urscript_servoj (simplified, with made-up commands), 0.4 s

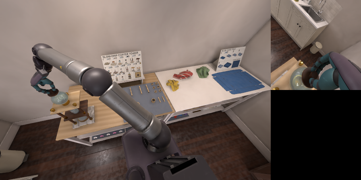R joints -44 50 -7 39 -141 -74 114, 491 517 476, -1 -1 -100, -18 98 -1, 15, tips 16 32 125, 24 62 126, 6 62 125, -10 43 56, -22 42 51. Torso joints 822. Base. Camera 13 133 919, 57 -19 -80, -32 -95 0
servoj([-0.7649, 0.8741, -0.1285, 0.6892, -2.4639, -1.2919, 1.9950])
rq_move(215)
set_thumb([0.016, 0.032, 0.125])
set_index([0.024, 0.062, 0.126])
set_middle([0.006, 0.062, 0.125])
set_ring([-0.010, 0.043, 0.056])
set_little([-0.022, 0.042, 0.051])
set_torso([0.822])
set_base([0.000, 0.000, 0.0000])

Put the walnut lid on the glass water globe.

servoj([-0.7683, 0.8711, -0.1291, 0.7216, -2.4590, -1.2668, 1.9781])
rq_move(254)
set_thumb([0.016, 0.040, 0.122])
set_index([0.023, 0.057, 0.124])
set_middle([0.006, 0.057, 0.124])
set_ring([-0.010, 0.042, 0.056])
set_little([-0.021, 0.042, 0.051])
set_base([0.000, 0.000, 0.0001])
